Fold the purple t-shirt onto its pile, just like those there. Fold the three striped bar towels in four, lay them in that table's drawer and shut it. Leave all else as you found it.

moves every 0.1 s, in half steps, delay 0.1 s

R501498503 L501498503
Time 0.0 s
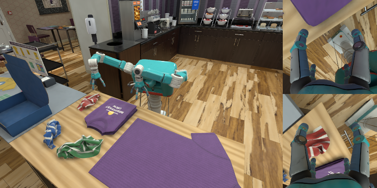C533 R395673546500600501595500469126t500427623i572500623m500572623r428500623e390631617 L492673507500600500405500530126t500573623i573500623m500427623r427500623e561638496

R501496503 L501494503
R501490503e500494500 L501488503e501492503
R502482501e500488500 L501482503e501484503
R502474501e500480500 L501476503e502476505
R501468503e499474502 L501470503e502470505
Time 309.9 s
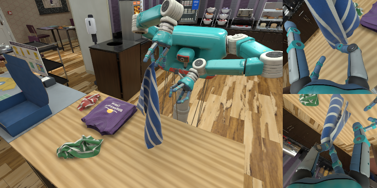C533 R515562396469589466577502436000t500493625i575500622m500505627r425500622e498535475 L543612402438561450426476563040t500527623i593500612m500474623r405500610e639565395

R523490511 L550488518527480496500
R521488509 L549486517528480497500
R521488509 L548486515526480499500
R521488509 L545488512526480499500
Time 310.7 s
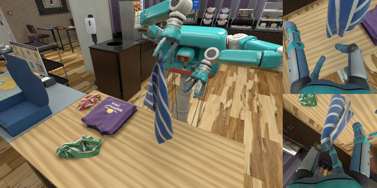C533 R524558399469589465577502437000t500493625i575500622m500505627r425500622e501532475 L563609407454581463412460525040t500527623i593500612m500474623r405500610e653560396

R519490509500500500500 L533494491522478497500
R519492509 L530496486521476495500
R516492508 L530496484518472494500e518486504
R516492508 L530498484515470494500
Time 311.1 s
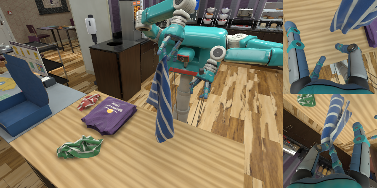C533 R527557400470589465577502437000t500493625i575500622m500505627r425500622e503531475 L570609404462587469408461501040t500527623i593500612m500474623r405500610e659558397

R517492510 L528498485514470495500
R519492509 L528498487514472495500
R517494507 L530498486514470492500
R516494508 L528498485515470494500
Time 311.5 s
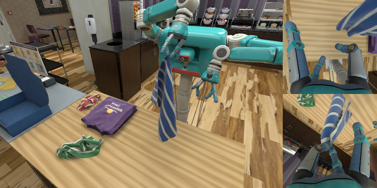C533 R531556402469589465577502437000t500493625i575500622m500505627r425500622e505530475 L577609400473592472409466477040t500527623i593500612m500474623r405500610e661557398

R516492508 L528498485515470494500
R516492508 L528498485515470494500
R516492508 L528498485514472492500
R516492508 L528500485514472492500
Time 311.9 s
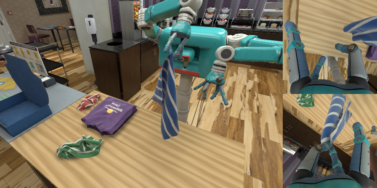C533 R534555403470589465577502437000t500493625i575500622m500505627r425500622e506530475 L583609397483596478415474454040t500527623i593500612m500474623r405500610e664556399

R515494507 L528500485514470495500
R515494507 L530502486514470495500
R516494508 L530502486515470494500
R514494510 L528502485514470492500
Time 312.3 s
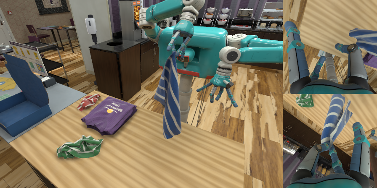C533 R537555404469589465577502437000t500493625i575500622m500505627r425500622e508529475 L589610394491599486427484433040t500527623i593500612m500474623r405500610e666556400

R513494508 L528502485514470492500
R512496506 L527504486514472495500
R512496506 L525504487514474495500
R512496506 L523504488511476495500
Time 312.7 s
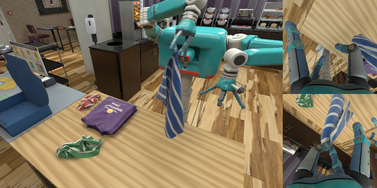C533 R539554406470589465577502437000t500493625i575500622m500505627r425500622e509528475 L595612390497600495443495418040t500527623i593500612m500474623r405500610e668556400

R506496505 L519504492509482496500
R503496505 L513502493506488498500
L506500498503492498500
R502496503
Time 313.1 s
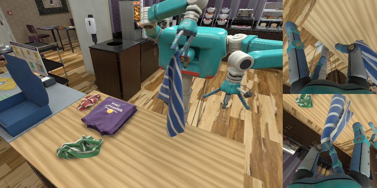C533 R540554406470589465577502437000t500493625i575500622m500505627r425500622e510528475 L598613389500600500452500412040t500527623i593500612m500474623r405500610e669557400

hold
hold
R501498502 L501498502
R501508502e501508502 L501506502e503512500
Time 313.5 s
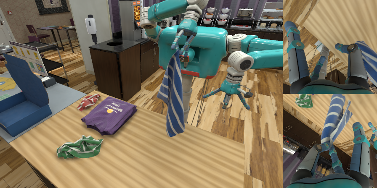C533 R541554406470589465577502437000t500493625i575500622m500505627r425500622e510528475 L598613389500600500452500412040t500527623i593500612m500474623r405500610e669557400

R501522502e500520503 L501522502e502538499
R501536502e498530504 L501538502e502558499
R501546502e497538502 L501548502e500566497
R501550502e496542501 L501550502e502566499
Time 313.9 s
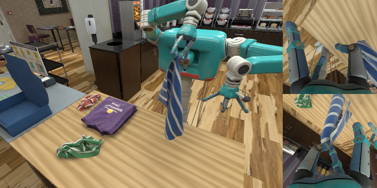C533 R541562406469589465577502437000t500493625i575500622m500505627r425500622e509534476 L598621389500600500452500412040t500527623i593500612m500474623r405500610e669568400

R501542502e498538501 L501540502e502556499
R501534502e501534502 L501534502e500550500
R501532502e501534502 L500534503e500550500
R501534502e498534501 L501536502e500550500
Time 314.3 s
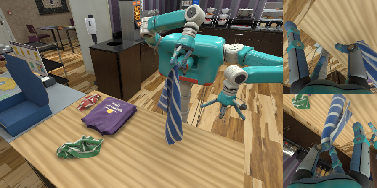C533 R541571406469589465577502437000t500493625i575500622m500505627r425500622e509542476 L598630389500600500452500412040t500527623i593500612m500474623r405500610e669579400

R501532502e500532503 L500532500e500548500
R502526503e502530503 L501528502e500546500
R501514504e503522505 L501516502e500538500
Re502508503 Le500522500
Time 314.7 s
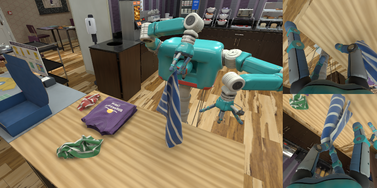C533 R541578406470589465577502437000t500493625i575500622m500505627r425500622e510548476 L598637389500600500452500412040t500527623i593500612m500474623r405500610e669589400

hold
hold
R501500502
hold
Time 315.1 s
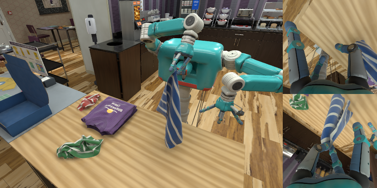C533 R540578406470589465577502437000t500493625i575500622m500505627r425500622e510548476 L598636389500600500452500412040t500527623i593500612m500474623r405500610e669590399

hold
Re502494503
Re503484508
Re505480511
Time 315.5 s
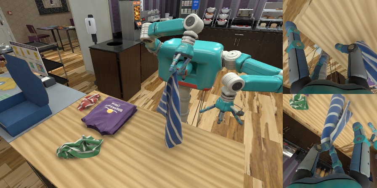C533 R540578406469589465577502437000t500493625i575500622m500505627r425500622e510547477 L598636389501600500452500412040t500527623i593500612m500474623r405500610e669590399

R500502503
R495512506e494476516
R488526511500498500500e501444536
R479532515498500501500e508432549
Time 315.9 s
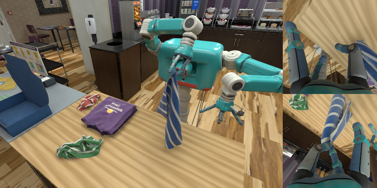C533 R539581407470589465578502437000t500493625i575500622m500505627r425500622e510540482 L598636388501600500452500412040t500527623i593500612m500474623r405500610e669590399

R473536517e509446543
R470538516e506460535
R470540516e504470529
R470538519e503474525
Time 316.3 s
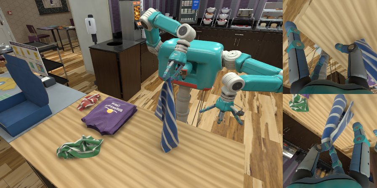C533 R533589410469588465577502437000t500493625i575500622m500505627r425500622e511532488 L598637389500600500452500412040t500527623i593500612m500474623r405500610e669590399

R468534520e502478523
R468532520e501482522
R466534522e501484519
R465534520e500486517
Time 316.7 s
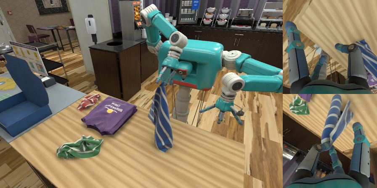C533 R525598415469589465577502437000t500493625i575500622m500505627r425500622e512526495 L598637389501600500452500412040t500527623i593500612m500474623r405500610e669590399

R466532522e500488514 L501496502
R466534522e501490512
R465532520499498498500e495492511
R465534520500498493500e478498511
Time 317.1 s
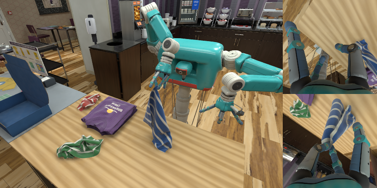C533 R517606419470589465578501437000t500493625i575500622m500505627r425500622e512524497 L598636389500600500452500412040t500527623i593500612m500474623r405500610e669590400

R463534521500496490500
R463534521499496488500
R465532520497496490500
R465532520499496491500
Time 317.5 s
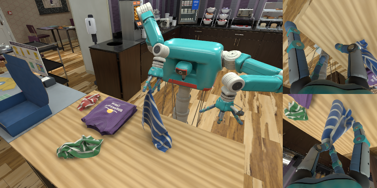C533 R509614423478591463579494439000t500493625i575500622m500505627r425500622e503524500 L598636389501600500452500412040t500527623i593500612m500474623r405500610e669590400

R465534520500496490500
R463534521499496488500
R463532521497496490500
R465532520497496490500
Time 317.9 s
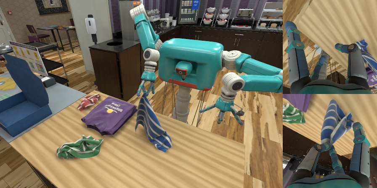C533 R502622427487592462580487442000t500493625i575500622m500505627r425500622e494527502 L598636389500600500452500412040t500527623i593500612m500474623r405500610e669590400

R467532519500496490500
R468528518499498491500
R473524517500498493500
R480516514498498494500
